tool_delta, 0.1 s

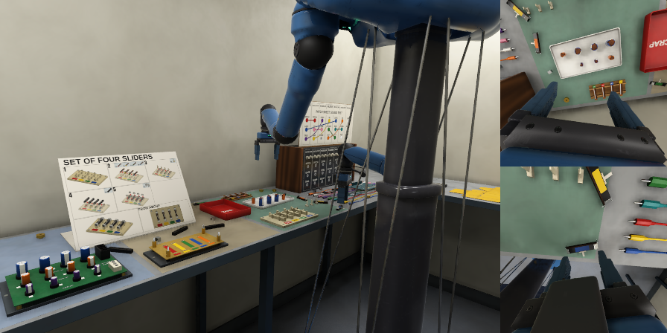R 435 360 1403, 0 100 0, 51 0 86, 54. L 87 191 1543, 0 100 0, -92 0 -38, 94. Base. Camera 408, 0 15 99, 100 -2 0

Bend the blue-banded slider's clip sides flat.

R501499505 L500500500 B500500500
